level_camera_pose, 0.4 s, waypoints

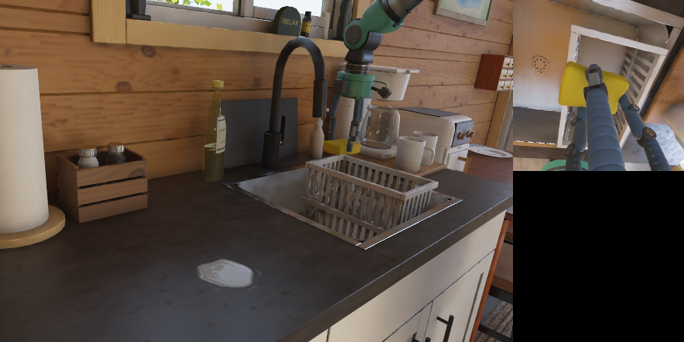R 276 259 1156, -1 100 2, -16 -2 99, 61. Camera 524, 2 30 95, 100 -8 0
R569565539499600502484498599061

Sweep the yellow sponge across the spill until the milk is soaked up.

R570565514499600500487500599060
